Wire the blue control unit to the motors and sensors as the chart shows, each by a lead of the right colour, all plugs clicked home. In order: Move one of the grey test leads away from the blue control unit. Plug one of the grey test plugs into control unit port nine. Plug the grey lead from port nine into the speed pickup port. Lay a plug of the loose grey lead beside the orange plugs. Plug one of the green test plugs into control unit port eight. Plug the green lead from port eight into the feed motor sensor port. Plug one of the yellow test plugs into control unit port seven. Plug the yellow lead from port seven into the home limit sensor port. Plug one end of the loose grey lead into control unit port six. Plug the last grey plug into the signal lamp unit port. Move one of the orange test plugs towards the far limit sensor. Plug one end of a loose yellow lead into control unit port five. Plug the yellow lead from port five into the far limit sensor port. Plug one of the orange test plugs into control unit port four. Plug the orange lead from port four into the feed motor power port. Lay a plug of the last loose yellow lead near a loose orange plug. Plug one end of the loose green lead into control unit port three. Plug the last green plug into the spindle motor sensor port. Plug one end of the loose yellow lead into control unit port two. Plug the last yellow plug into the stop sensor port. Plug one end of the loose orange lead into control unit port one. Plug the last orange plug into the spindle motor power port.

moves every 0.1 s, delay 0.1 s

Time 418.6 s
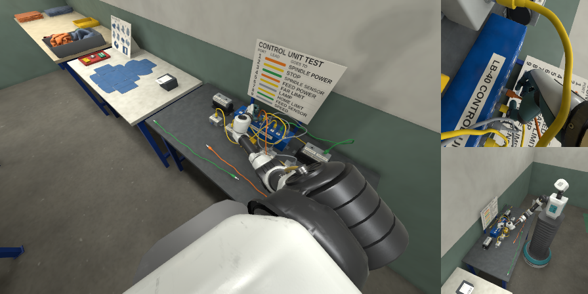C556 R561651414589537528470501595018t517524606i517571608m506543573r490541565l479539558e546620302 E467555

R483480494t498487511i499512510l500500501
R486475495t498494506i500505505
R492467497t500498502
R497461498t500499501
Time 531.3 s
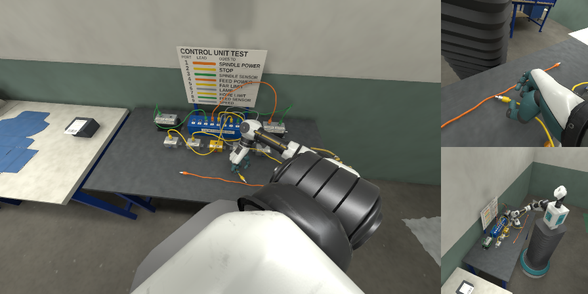C556 R528668331524591467413505452014t517527606i517567608m506543574r490541566l479539560e583604300 E461555

R499515500500500500500
R499508500
hold
hold
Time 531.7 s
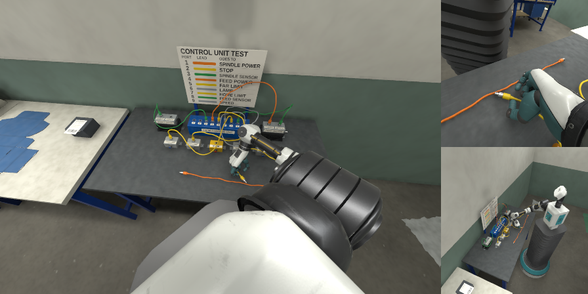C556 R528674331524591466413505452014t517527606i517567608m506543574r490541566l479539560e578610297 E461555

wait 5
R499499500
hold
hold
R501502493500495500500
R504506488500491500500t500504499i500496499m500500499l500500499
R504510488500491500500t500501500i500499500m500500501l499500500
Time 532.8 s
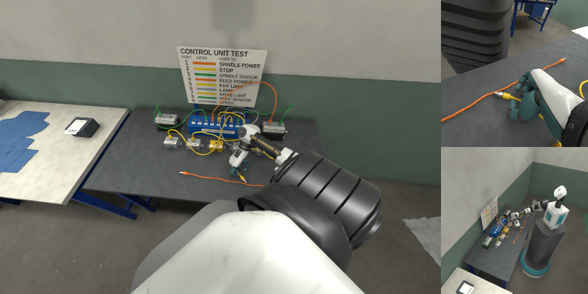C556 R529675329525591468415505448013t517527606i517567608m506543574r490541566l479539560e577612295 E461555

R502511492500494500500t501505498i501495498m500500499r500500499l500500499
R501511496t500499500i500500501m500500501r500500501l500500501
R500510499t500503499i500496499m500500499r500500499l501500499
R499508500t500498501i500501501m500500501r500500501l500500501
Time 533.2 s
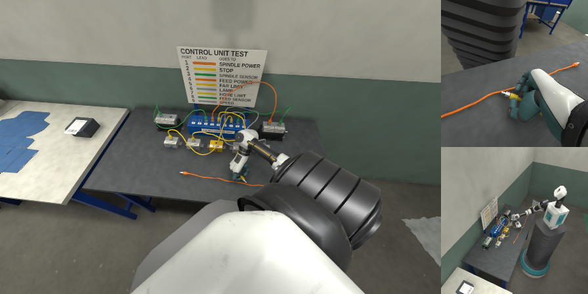C556 R530680327527591470419505442008t518531605i518564607m506543574r490541565l479539559e574614293 E461555

R499506499
hold
Ri499502501
R500501499t500504500i500497501
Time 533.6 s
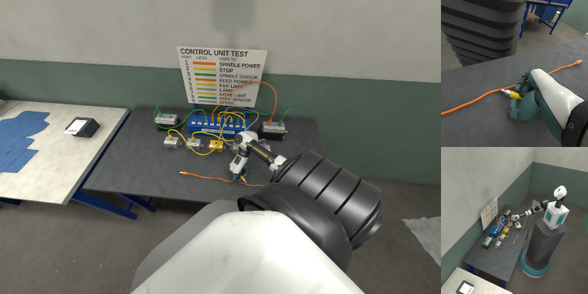C556 R530682327527591470419505442009t517529606i518563607m506543574r490540566l478539560e572616293 E461555

hold
Rt500504500i500496501
Rt500503500i500495500
Rt500498500i500495500
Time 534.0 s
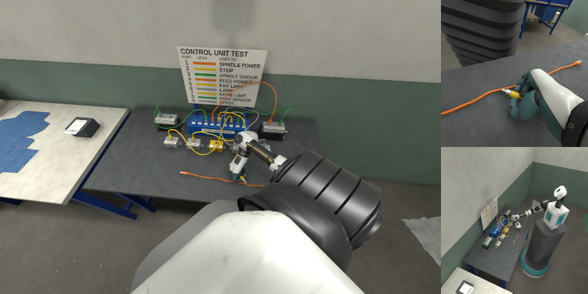C556 R530682327527591469419504442005t518532606i518562608m506543574r490541566l478539560e573616293 E461555

Rt501507496i502491495m500500499r500500499l501500498
Rt502517490i504483489m500500497r500500497l501500497
Rt503524485i505478483
Rt503522487i505479486m500500497r500500497l501500497
